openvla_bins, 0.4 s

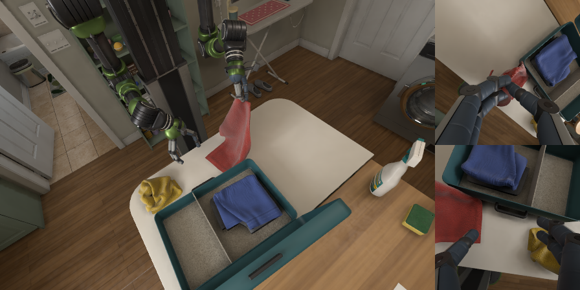R -119 29 848, 40 79 46, -64 60 -47, 90, tips 0 -54 146, 12 52 147, -12 53 147. L 101 -187 817, 28 71 64, -26 70 -66, 0, tips 0 5 145, 12 -3 146, -12 -3 146. Base. Camera 895, -13 -58 -81

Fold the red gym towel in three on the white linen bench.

129 127 128 128 128 128 182 128 128 128 128 128 128 128 128 128 129 127 129 128 128 128 0 128 128 128 128 128 128 128 128 128 128 220 128
